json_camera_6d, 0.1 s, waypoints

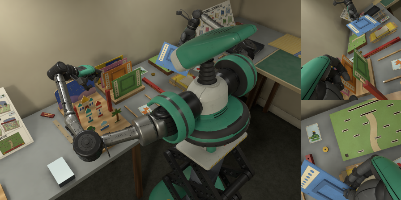R 173 -305 1474, -38 91 -13, -6 12 99, 0, tips 15 41 124, 25 52 126, 6 52 125, -10 43 56, -22 42 51. L -261 -75 1150, 16 56 82, -56 73 -39, 17, tips 17 -24 107, 17 -69 108, 6 -43 74, -10 -41 66, -21 -39 60. Base. Camera 992, 0 -73 -68
{"right": {"position": [0.173, -0.305, 1.474], "rotation": [-0.921, -0.389, -0.007, -0.056, 0.115, 0.992], "gripper": 0.000, "thumb": [0.015, 0.041, 0.124], "index": [0.025, 0.052, 0.126], "middle": [0.006, 0.052, 0.125], "ring": [-0.010, 0.043, 0.056], "little": [-0.022, 0.042, 0.051]}, "left": {"position": [-0.261, -0.075, 1.150], "rotation": [0.811, 0.398, -0.429, -0.563, 0.729, -0.388], "gripper": 0.017, "thumb": [0.017, -0.024, 0.107], "index": [0.017, -0.069, 0.108], "middle": [0.006, -0.043, 0.074], "ring": [-0.010, -0.041, 0.066], "little": [-0.021, -0.039, 0.060]}, "base": [0.000, 0.000, 0.000]}

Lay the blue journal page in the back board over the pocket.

{"right": {"position": [0.231, -0.253, 1.511], "rotation": [-0.821, -0.505, 0.266, 0.049, 0.401, 0.915], "gripper": 0.001, "thumb": [0.020, 0.077, 0.103], "index": [0.018, 0.032, 0.115], "middle": [0.005, 0.034, 0.115], "ring": [-0.010, 0.043, 0.056], "little": [-0.022, 0.042, 0.051]}, "left": {"position": [-0.261, -0.074, 1.150], "rotation": [0.808, 0.401, -0.432, -0.568, 0.726, -0.388], "gripper": 0.017, "thumb": [0.017, -0.024, 0.108], "index": [0.017, -0.069, 0.108], "middle": [0.006, -0.043, 0.073], "ring": [-0.010, -0.041, 0.066], "little": [-0.021, -0.039, 0.060]}, "base": [0.000, 0.000, 0.000]}
